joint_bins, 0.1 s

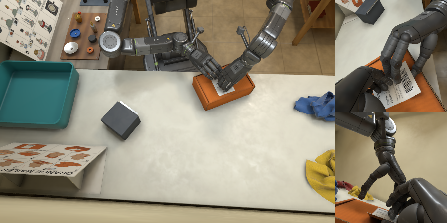R joints 80 28 -98 114 -31 -61 119, 543 66 860, 62 56 -55, 63 6 78, 25, tips 16 28 124, 21 67 125, 3 68 125, -13 63 121, -28 65 109. L joints 98 28 -79 72 -80 81 148, 581 109 861, -11 21 -97, -23 95 23, 71, tips 15 -5 125, 21 -93 126, 4 -88 125, -12 -90 121, -27 -92 108. Torso joints 169. Base. Camera 1016 -222 1709, -38 4 -93, 21 98 -4

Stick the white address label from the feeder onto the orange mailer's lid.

128 128 128 128 128 128 128 106 127 127 128 128 128 128 128 127 127 128 128 128 128 129 127 128 128 128 128 128 128 128 202 128 128 128 128 129 128 128 128 128 128 128 128 128 128 128 128 128 128 128
